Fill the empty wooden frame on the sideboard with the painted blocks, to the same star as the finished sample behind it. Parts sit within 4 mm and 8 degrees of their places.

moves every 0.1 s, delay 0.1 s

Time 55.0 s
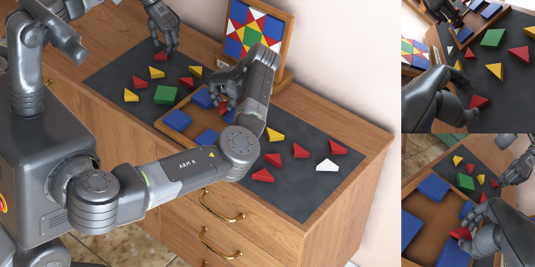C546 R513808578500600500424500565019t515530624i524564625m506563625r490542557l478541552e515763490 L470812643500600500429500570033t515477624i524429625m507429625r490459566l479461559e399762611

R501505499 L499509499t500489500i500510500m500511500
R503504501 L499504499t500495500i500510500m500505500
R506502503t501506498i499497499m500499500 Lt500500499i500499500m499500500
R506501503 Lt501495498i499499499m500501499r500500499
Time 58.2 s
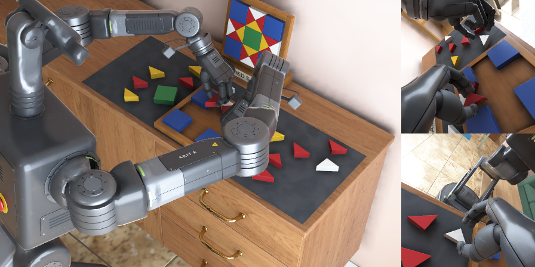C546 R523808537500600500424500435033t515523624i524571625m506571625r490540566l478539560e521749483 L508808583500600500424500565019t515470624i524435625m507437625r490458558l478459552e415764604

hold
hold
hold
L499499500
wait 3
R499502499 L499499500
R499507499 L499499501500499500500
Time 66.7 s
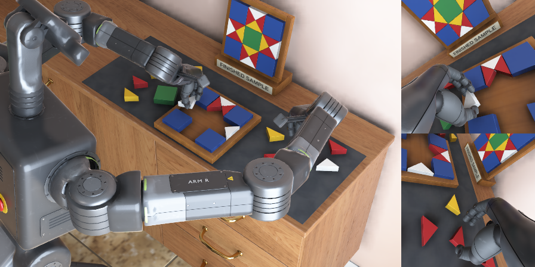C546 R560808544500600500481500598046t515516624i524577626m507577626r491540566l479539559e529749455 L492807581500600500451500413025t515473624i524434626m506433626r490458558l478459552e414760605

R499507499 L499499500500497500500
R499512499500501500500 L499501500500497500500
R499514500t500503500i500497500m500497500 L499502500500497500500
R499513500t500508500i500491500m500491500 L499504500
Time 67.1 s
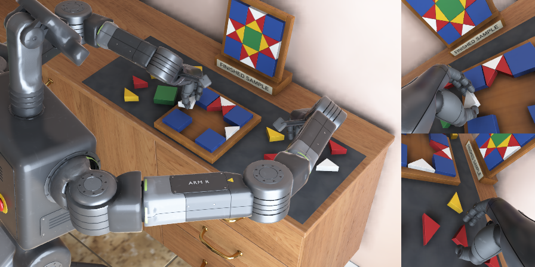C546 R560813544500600500482500598045t515517624i524577626m507577626r491540566l479539559e529751455 L492808581500600500455500411025t515473624i524434626m506433626r490458558l478459552e415761604

R499509499t500512500i500487500m500487500 L499506499
R499504499t500511500i500488500m500488500 L498505500500498499500
R499501499t500508500i500493499m500494499 L498503501500495499500
Rt500501499i499499499m500498498 L496501505500487500500
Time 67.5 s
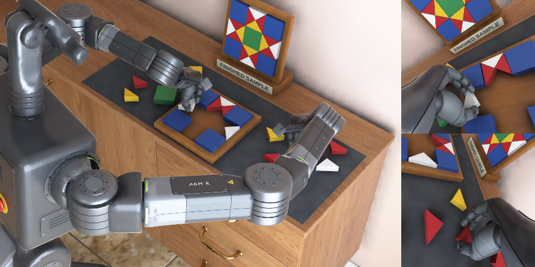C546 R560816544500600500482500598025t515525625i525564626m507566626r491540566l479539559e529753455 L491810581500600500459500409025t515473624i524434626m506433626r490458558l478459552e416762604

Rt501506498i499499499m500497498r499500498l501501498 L495500508500479500500e511501494
Rr499500497 L495500508500478500500e512495494
Rt500508499i499497500m500494499l501500497 L496499505500482500500e510490496
R499498500t500507499r500500497l500500498 L497499503500490500500e507490498
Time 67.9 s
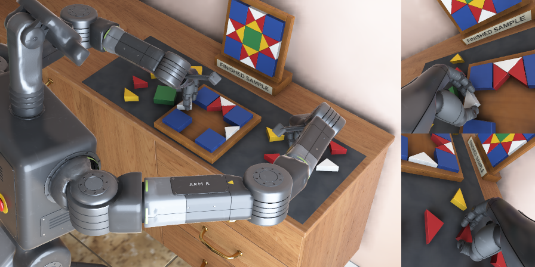C546 R560816544500600500482500598025t515526624i524564625m506567626r490540563l479539557e529753455 L490811584500600500486500401025t515473624i524434626m506433626r490458558l478459552e419761602

R499497500t500505499r500500497l500500498 L498499501500496500500t500495499i500502499m500504498
R499492500m500495498l500500498 L499500500t500498500i500501500m500501500
R498486500t500506498i500498499r500501498l500501498e500491500 Lt500501500i500499500m500499500
R495479502m500496498r500501498 Lt500501500i500498500m500498500
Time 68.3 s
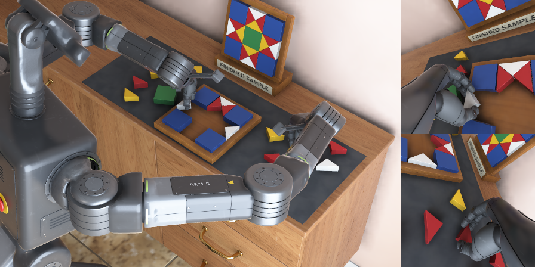C546 R560814544500600500482500598024t515525624i524563625m506566626r490540560l478540554e529752455 L490811585500600500489500401026t515474625i524434626m506432626r490458558l478459552e420760602

R490474504 Lt500502500i500498500m500498500
R479475510500499500500 L499499500t500503500i500497500m500497500
R467480516500498500500 Lt500505500i499493500m500495500r500500501l500501501
R455488523500496500500e499487508 L499496500t500506500i499490500m500493500r500500502l501502503e501492500
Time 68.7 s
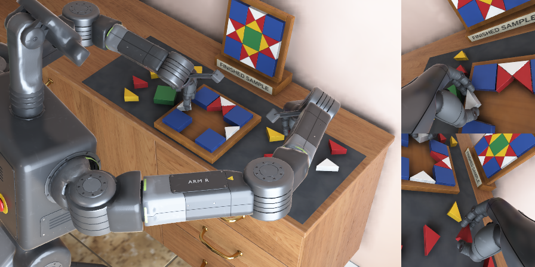C546 R552804548500600500480500598024t515525624i524564625m506566625r490541559l478540554e529746454 L490811584500600500489500401033t515477625i524431625m506428626r490458558l478459553e420760602

R446494528500496500500e498487513 L499492501i500489500m500496500l500501502e501486501
R440498531500496500500e497490518 L499486505500503500500r501503504l500500502e498481504
R441501530500496500500e497493522 L499482510500506500500t500497500i500503500m500504500r500502506l501501505e492482507
R446505527500496500500e496495524 L499482520500512500500i500505500m500505500e482485512
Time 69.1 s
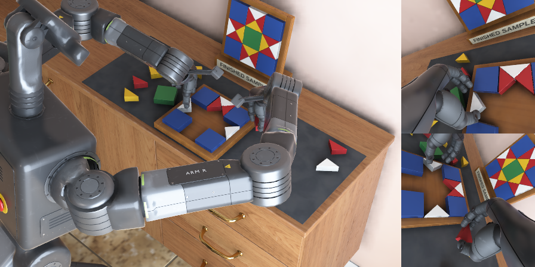C546 R529804559500600500475500597024t515525624i524564625m506566625r490541559l478540554e528741461 L490806587500600500485500401043t515481625i524422625m506425626r490460563l478460556e419753604

R454507522500497500500e495497523 L498487529500518500500i500505500e472489516
R465509516500498500500e496501518 L499493536500523500500i500501500l500500501e464493518
R479507510501498500500e497502512 L499499537500524499500t501494499i500502500m500503499r500499499l500500499e463497516
R490504504e499503506 L499506536500524499500t500499500i500503500m500500499r500500501l500500501
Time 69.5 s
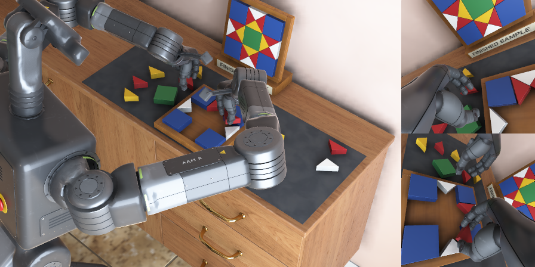C546 R514807566500600500471500596024t515525624i524564625m506566625r490541559l478540554e526740468 L489804600500600500456500410034t515477625i523426625m506429626r490460565l479461559e406749610

L499510533500522499500r500500501l500500501
L500511524500515500500m500499500l500500501
L500509515500510500500
L499505506
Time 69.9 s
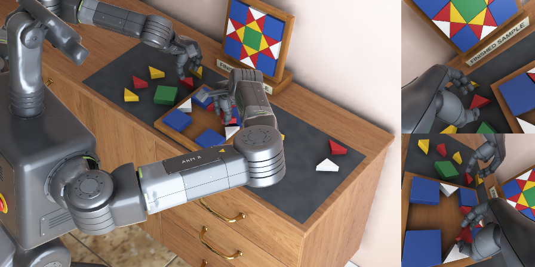C546 R513808567500600500471500596024t515525624i524564625m506566625r490541559l478540554e526740469 L489808611499600500436500423033t515477625i523429625m506429625r490460566l478461560e396751613

L499501501
L500499499501500499500
L500499499
hold
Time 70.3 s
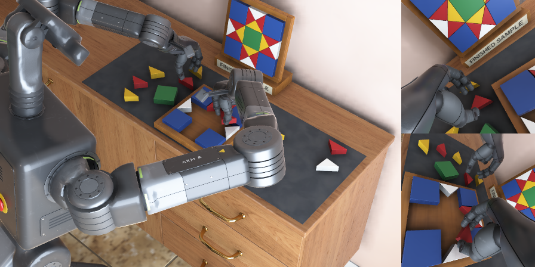C546 R513808567500600500471500596024t515525624i524564625m506566625r490541559l478540554e526740468 L489809612500600500435500424033t515477625i523429625m506429625r490460566l478461560e396752613

hold
hold
R500499499
R501499498 L500498498
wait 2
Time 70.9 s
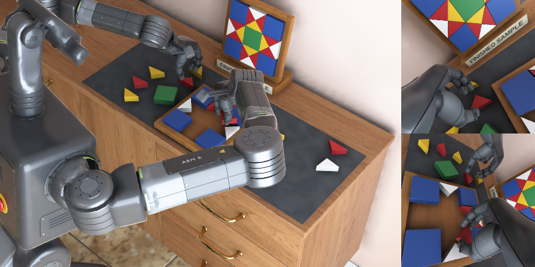C546 R514808566500600500471500596024t515525624i524564625m506566625r490541559l478540554e526741468 L489808612500600500435501424033t515477625i523429625m506429625r490460566l478461560e396752613

hold
R499499499500501500500 L500503499
R498499499500503500500 L500507499499500500500
R498500500500503500500t499506499r500501499 L500512499
R499501500500502500500 L500514499500499500500t500496500i500503500m500502500
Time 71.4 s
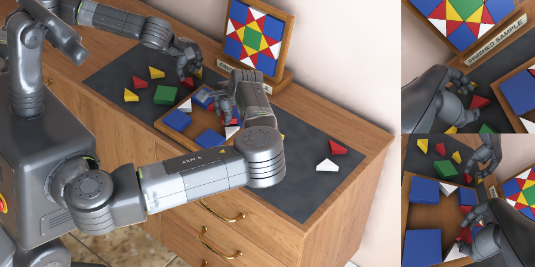C546 R513808566500600500473500596024t515525624i524564625m506566625r490541559l478540554e526740468 L489811611500600500435500424033t515477625i523429625m506429625r490460566l478461560e396753613

R500503499500502500500 L500514499t500491500i500508500m500508500
R500505499 L500510499t500494500i500511500m500511500
R502504498 Lt500495500i500505500m500506500
R505503498 Lt500498499i500501500m500499500
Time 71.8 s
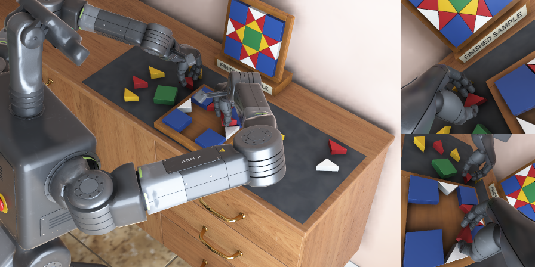C546 R513810566500600500475500597024t514525624i524564625m506566625r490542558l478540554e526741469 L489816612500600500436500423019t515471625i524437626m506437625r490460566l478461560e397755612

R505501498 L500499499t501493498i500501499m500500499r500500499l501500499
R503501498t500505499i499499500m500497499l500500499 Lt501491498i499503499m500502499r500500497l501500497
Rt500502500m500499500l500500499
Rt500499500i500501500m500501500l500500501 L499497499i499504499m500503499r500500497l501500497
